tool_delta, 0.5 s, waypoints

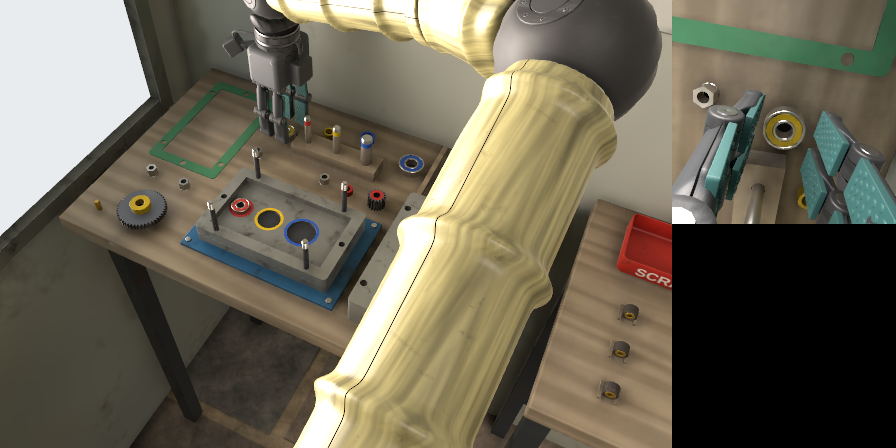R -79 672 764, 1 100 -1, 56 0 83, 40. Camera 707, 0 77 63, 100 0 0

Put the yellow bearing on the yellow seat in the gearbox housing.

R500500511499500500500
